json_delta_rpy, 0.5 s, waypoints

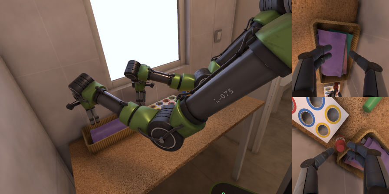R 644 -69 107, 0 0 -100, -33 95 0, 32, tips 0 -24 145, 12 25 146, -12 25 146. L 760 201 143, 17 -8 -98, 88 -43 19, 42, tips 0 30 145, 12 -29 147, -12 -29 147. Base. Camera 189 519 517, 52 -72 -45, -84 -53 -13

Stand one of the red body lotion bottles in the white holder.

{"right": {"position": {"x": 0.0, "y": 0.0, "z": -12.0}, "rotation": {"roll": -0.6, "pitch": -0.4, "yaw": 0.3}, "grip": 0.15, "thumb": {"thumb_x": 0.0, "thumb_y": 9.3, "thumb_z": -2.3}, "index": {"index_x": 0.0, "index_y": -8.2, "index_z": -1.5}, "middle": {"middle_x": 0.0, "middle_y": -8.1, "middle_z": -1.5}}, "left": {"position": {"x": 0.0, "y": 0.0, "z": -0.1}, "thumb": {"thumb_x": 0.0, "thumb_y": -0.3, "thumb_z": -0.1}, "index": {"index_x": 0.0, "index_y": -0.1, "index_z": -0.1}, "middle": {"middle_x": 0.0, "middle_y": -0.1, "middle_z": -0.1}}, "base": {"forward": 0.4, "left": 0.4, "turn_left": 0.0}}
